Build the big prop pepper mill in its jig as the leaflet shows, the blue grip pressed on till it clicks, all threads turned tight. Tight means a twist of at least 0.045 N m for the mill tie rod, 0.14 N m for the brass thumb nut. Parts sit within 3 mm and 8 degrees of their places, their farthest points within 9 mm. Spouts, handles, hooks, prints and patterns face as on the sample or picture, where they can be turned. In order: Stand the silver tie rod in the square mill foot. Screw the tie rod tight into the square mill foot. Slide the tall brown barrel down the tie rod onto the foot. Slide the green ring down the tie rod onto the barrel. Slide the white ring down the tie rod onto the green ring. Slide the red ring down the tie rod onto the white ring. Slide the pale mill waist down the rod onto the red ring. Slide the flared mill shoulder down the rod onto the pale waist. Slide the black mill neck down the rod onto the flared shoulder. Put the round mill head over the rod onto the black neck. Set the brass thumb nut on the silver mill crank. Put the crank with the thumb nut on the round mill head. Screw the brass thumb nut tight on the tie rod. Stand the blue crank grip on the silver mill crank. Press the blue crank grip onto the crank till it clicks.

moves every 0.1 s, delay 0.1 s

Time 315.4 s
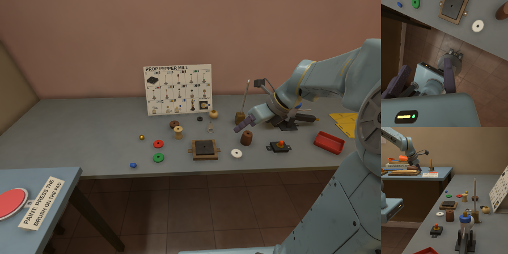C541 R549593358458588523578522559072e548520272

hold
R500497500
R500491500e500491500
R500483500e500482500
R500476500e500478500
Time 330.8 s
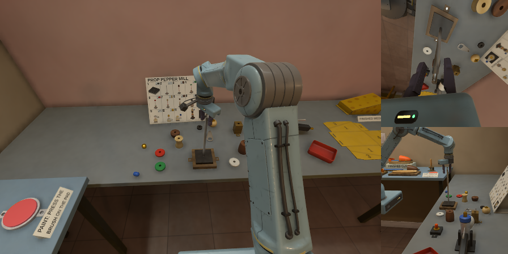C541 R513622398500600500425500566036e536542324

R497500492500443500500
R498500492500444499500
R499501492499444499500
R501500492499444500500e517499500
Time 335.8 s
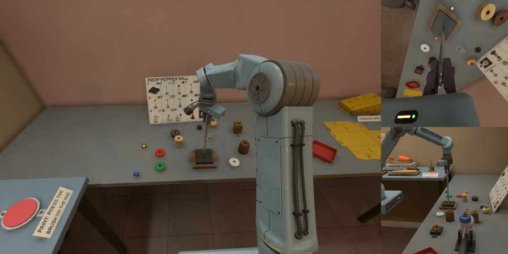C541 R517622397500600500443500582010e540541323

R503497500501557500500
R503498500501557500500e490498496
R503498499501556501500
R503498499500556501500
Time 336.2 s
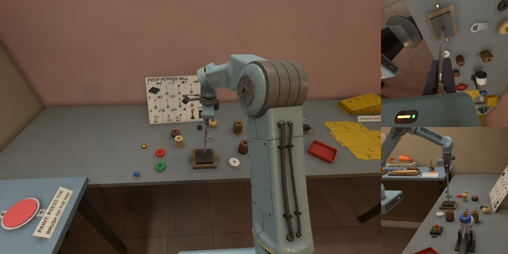C541 R518622397500600500523500597010e535540322

R502497499500557500500
R501498498501557500500
R501498498501556500500
R501498497501556501513
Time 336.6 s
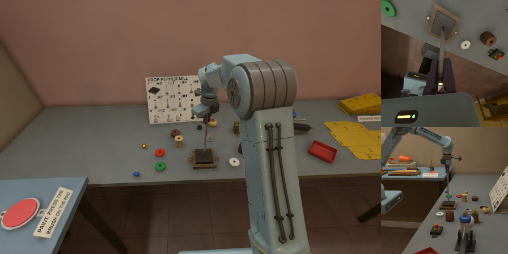C541 R519622396500600499588500548010e529540320

R501498498501541501500
R501499499500517500500
R501501500
hold
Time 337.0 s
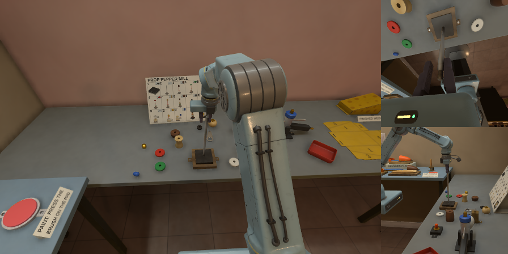C541 R519621396500600500600500502023e526540319

hold
hold
R501500502500477500500e510499503
R503500504500455500500
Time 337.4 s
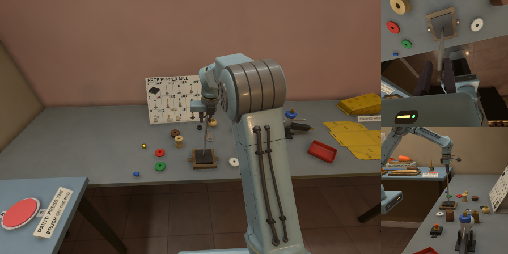C541 R519622396500600500600500506023e528540320

R502500505500446499500
R498501504500445499500
R496500504500444500500
R497500503500443500500
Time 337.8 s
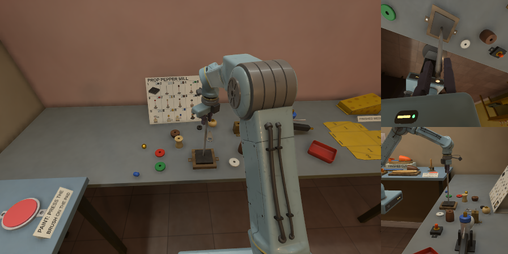C541 R519622398500600500565500576023e534540322

R495500502500443499500
R494500500500444499500e513503505
R495500499499443499500e515503505
R496501499499444499500
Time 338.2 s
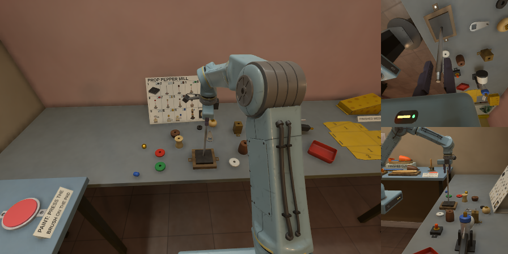C541 R517622398500600500486500599023e539541324

R495501498499443500500
R496501497499444500500
R497500496500444500500
R497500495500444499500
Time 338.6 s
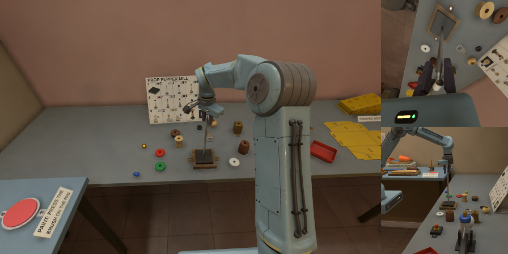C541 R515622397500600500416500555023e544542325

R499500495500445499500
R500500495499445500500e515502502
R501501495499445500500e517502502
R502501496500446499500e515502502
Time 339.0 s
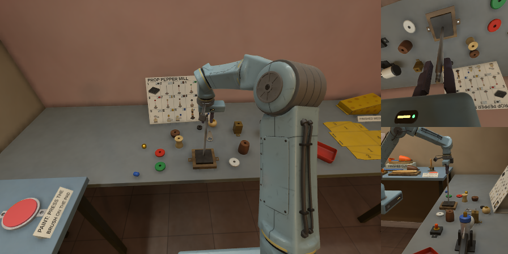C541 R515622395500600500403500475023e550542326

R502500496500446499500
R504500497499446500500
R505501497499446500500
R504501498499447500500
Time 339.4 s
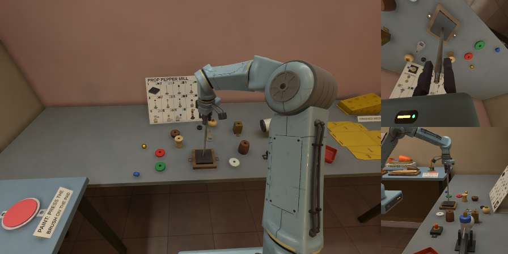C541 R516622394500600500450500413023e555544326

R504500499499447500500
R505500500500449500500e515506504
R505500501500449500500e515507505
R504500502499449500500e513508505
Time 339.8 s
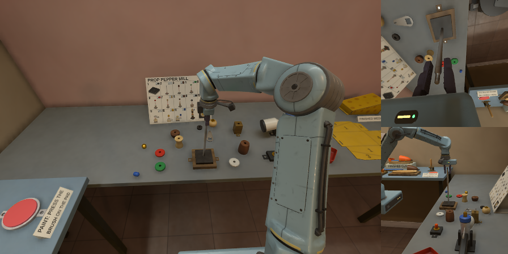C541 R518622393500600500526500403023e561546328

R503501503499448500500e513510507
R503501503499448500500e515511508
R502501504499447500500e521519513
R499501504499446500500e527530520
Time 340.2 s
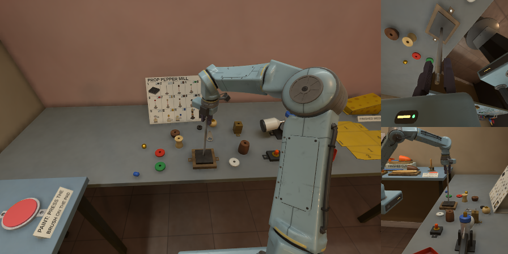C541 R520622394500600500586500449023e568552332

R498501504500458500476e523530518
R498500503500480500500e509515509
R497500500500507500500e494495499
R498500498500534500500e478476487
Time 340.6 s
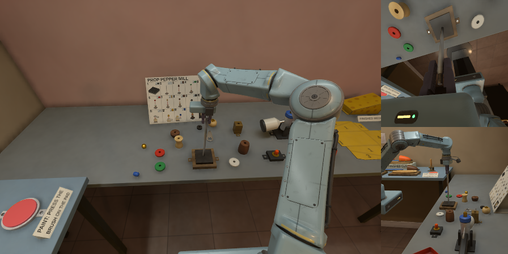C541 R519622396500600500600500493011e573558336

R499499497501549500500e468468481
R499499498501552499500
R499499499501552499500
R500499499501552499500
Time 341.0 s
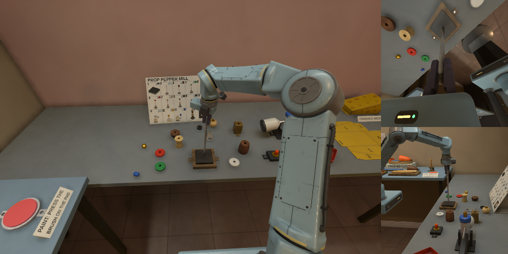C541 R518622395499600500572500431010e563549330

R498498499501552499500
R498498499501552499500
R498498499501553500500
R498498500501553500500
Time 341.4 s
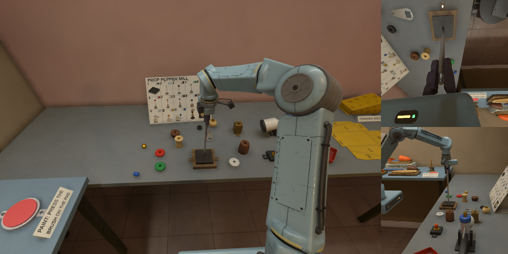C541 R518622395499600500502500400010e558545328

R498498501501554499500
R498498501500554499500
R499498501501554500500
R499497502501554500500e489496497
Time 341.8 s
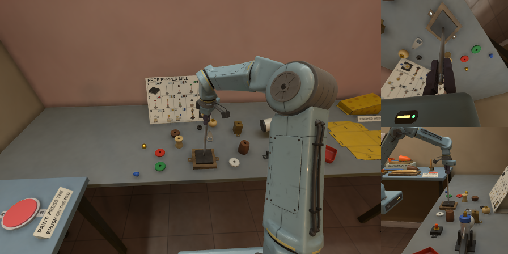C541 R517623395499600500430499429010e552543326

R499497502501554499500
R499498502500553500500
R500498502501554500500
R501498503501554500500
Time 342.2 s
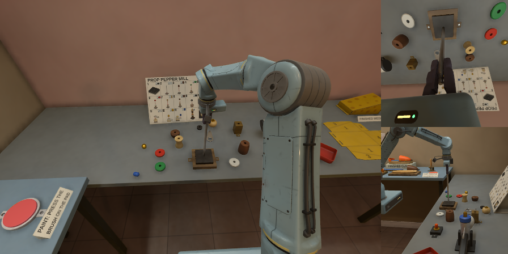C541 R516623396499600500400499501010e547542325

R501497503500555500500
R502497502500556500500
R502498501501556500500e489498497
R502498501501557500500
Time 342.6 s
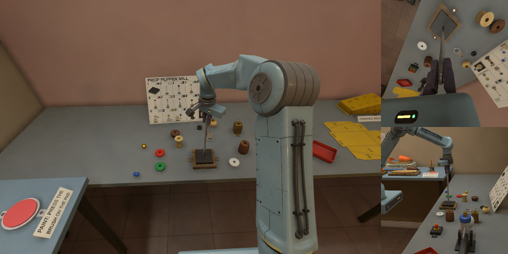C541 R517622397500600500433500574010e541541324

R503498501500557500500
R502498500500556500500
R503498500501556500500
R503497499501556500500
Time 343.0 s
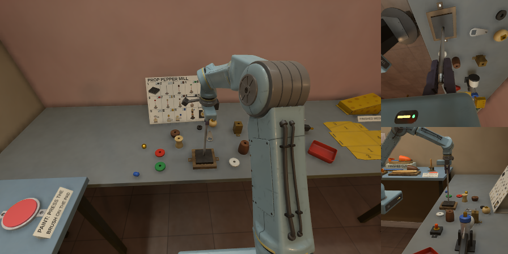C541 R518623397500600500511500599010e535540322

R502497499500556501500
R502498498501557501500e490498496
R502498498501557500500
R502498498501556500500
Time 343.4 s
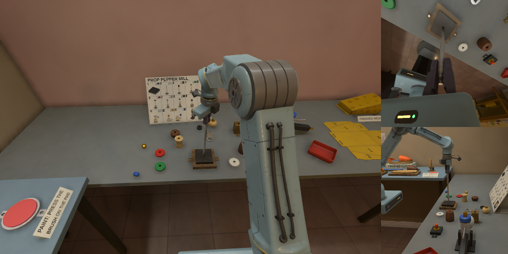C541 R519623396500600500581500558010e530540321

R501498498501552500513
R501498498501531500500
R501498499
R501501500500501500500
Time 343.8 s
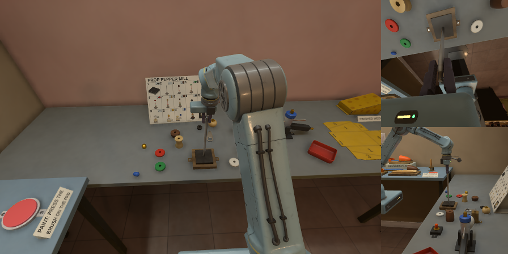C541 R519622396500600500600500503023e527540319

hold
hold
hold
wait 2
R501500502500478500500
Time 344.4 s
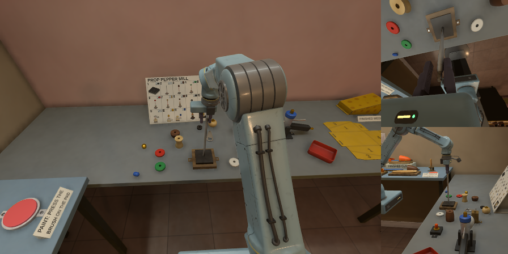C541 R519622396500600500600500503023e527540320

R502500504500455500500
R502500505500445499500e517501506
R499500504500444499500
R496500503500445500500
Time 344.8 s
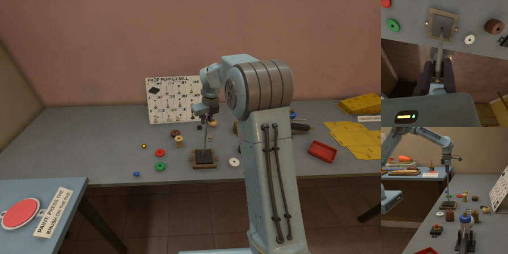C541 R520622397500600500579500562023e533540322

R495500503499444500500
R495500502499443499500
R495501501500443499500
R495500499500444500500
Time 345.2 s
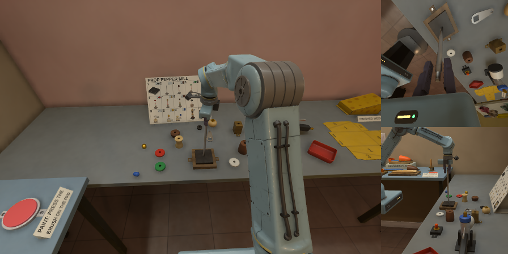C541 R518622398500600500507500600023e537541324

R496500498499443499500e514502504
R496501498499444499500
R496501497500444500500
R496500496500444500500
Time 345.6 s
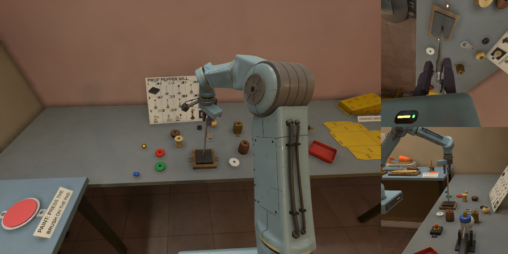C541 R516622398500600500430500571023e543542325

R498500495500444499500
R499501495499444499500
R500500495499445500500e515502502
R501500495499445500500e516503502
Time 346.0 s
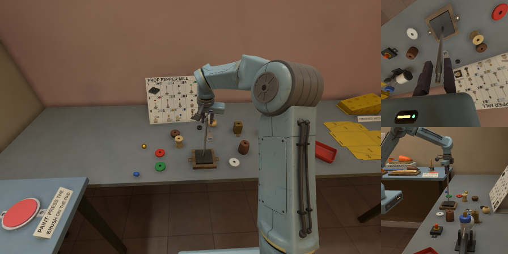C541 R515622396500600500400500495023e548542326

R502501496500446500500e515502501
R502501496500446500500e514502501
R504500497500447499500e514503502
R504500497499446499500
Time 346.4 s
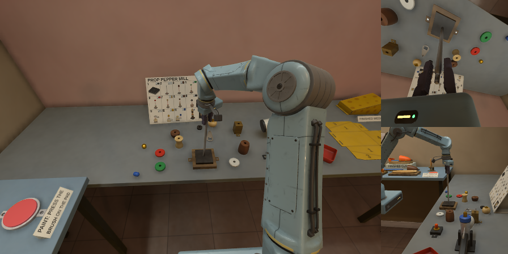C541 R516622394500600500434500425023e554543326

R504500498499447500500
R505501499499447500500
R505501500500448500500
R504500501500449500500
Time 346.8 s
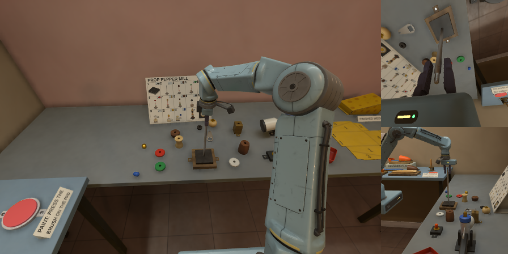C541 R518622393500600500508500400023e559545327

R504500502499449500500e514508506
R504501503499449500500e516512509
R503501504499448500500e518514510
R501501503499448499500e523522515
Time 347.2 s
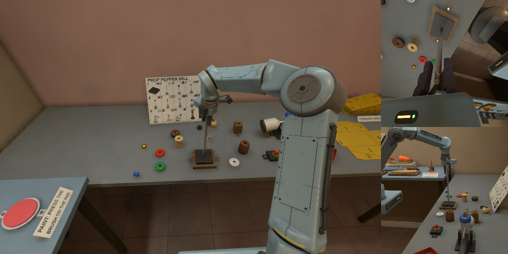C541 R520622394500600500574500433023e566550330

R499501504499446499500e528533521
R499501504499458500476e523531518
R498500502500480500500e509516510
R497499500500507500500e494495498
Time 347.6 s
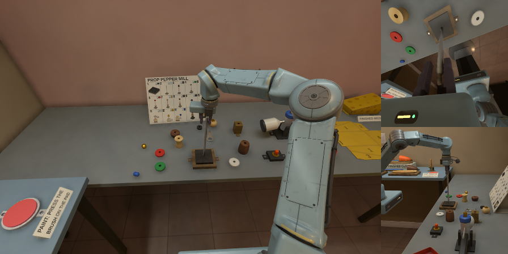C542 R519622396500600500600500494020e575560337

R498500498500533500500e479476487
R499500498501549500500e468466480
R499499498501553500500e467469481
R499499499501552500500
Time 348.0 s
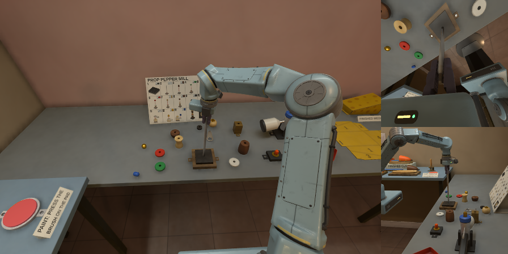C541 R519622395499600500584500446010e564549331

R499499499501551499500
R499499499501552499500
R498498499501553499500
R498498499501553499500
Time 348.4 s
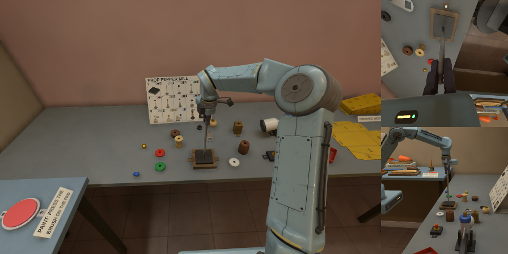C541 R518623395499600500522500402010e558545328

R498498500501554500500
R498498501501554500500
R498498501500553500500
R498498502500554499500
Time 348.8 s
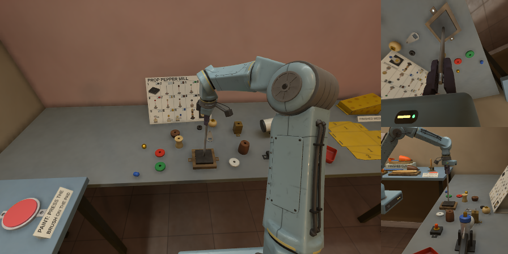C541 R517623395499600500446499416010e552543326

R499498502501554499500e488497497
R499498502501554500500
R500497502501554500500
R500497502500554500500
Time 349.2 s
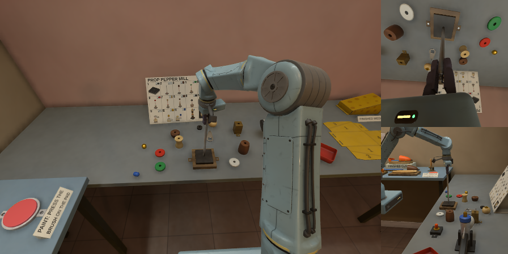C541 R516623396499600500402499482010e547542325

R500497502500555500500
R501498502501556500500
R502498502501557499500
R502498502500556500500
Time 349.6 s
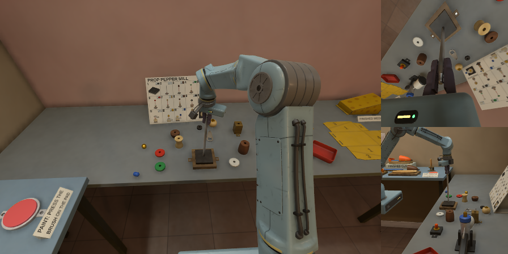C541 R516623396500600500420500560010e541541323

R502498501500556500500
R502498501500557500500e491499497
R502498500501558501500
R504498500501558501500
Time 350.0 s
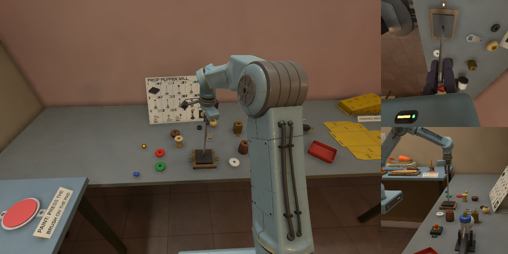C541 R517623397501600500492500600010e536541323

R503498499500556501500
R502498499501556501500
R502498498501556500500
R502498498501558500500
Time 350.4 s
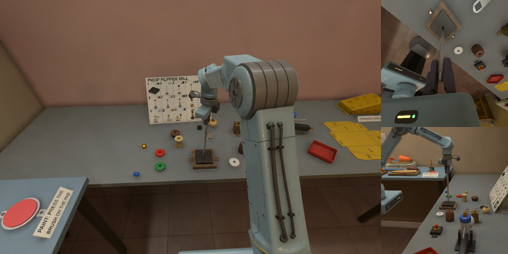C541 R518623397500600500569500572010e530540321

R501499498500556501500
R501499498500550501500
R501499498500528500500
hold
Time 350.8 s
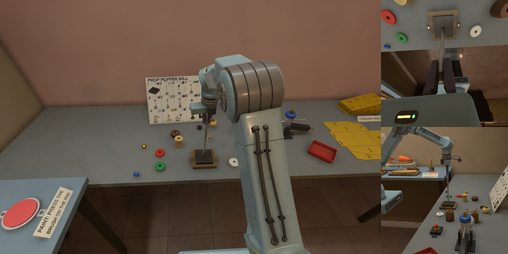C541 R519623396500600500600500506010e525540319

hold
R500499500500503500500
R500499500500506499500
hold
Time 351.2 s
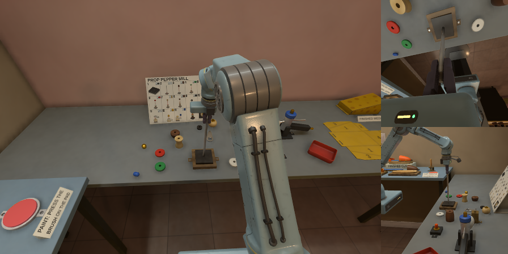C541 R519623396500600500600500500010e524540319

hold
hold
hold
R500499500500503500500
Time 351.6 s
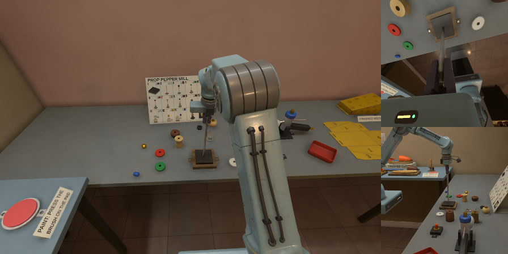C541 R519623396500600499600500498010e524540319

R500499500500506500500
hold
hold
hold
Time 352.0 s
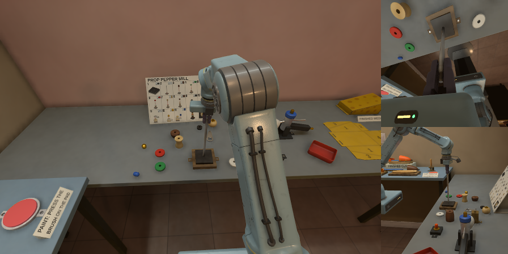C541 R519623396500600499600500493010e524540319

hold
hold
R501498499
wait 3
R501498500500500500514
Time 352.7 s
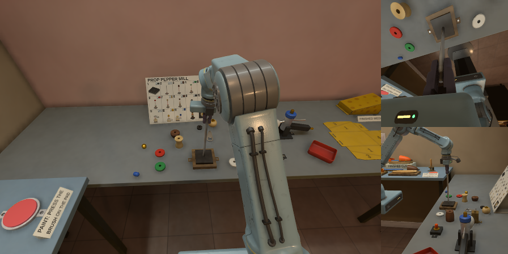C541 R519623396500600500600500493010e524540319

R501498500500497500500e495501499
R502500501500483499500e496501500
R501501503500467499500
R503500504500457500500
